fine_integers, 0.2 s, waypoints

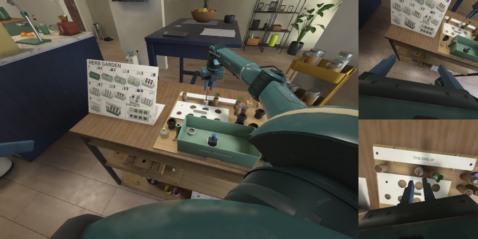R 555 -573 134, 14 -8 -99, -52 -86 0, 22. L 429 149 319, 50 -51 -70, -71 -71 1, 110. Base. Head -35 44. Camera 97 -47 531, 59 -42 -69, -58 -82 0
55531,-57315,13419,29805,-8286,2409,2213,42902,14891,31916,24517,-10106,10172,11000,0,0,0,-6129,7599

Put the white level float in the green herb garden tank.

56445,-58071,13417,29719,-8088,2578,2213,42878,14890,31915,24507,-10110,10169,11000,-5,6,-3,-6124,7598
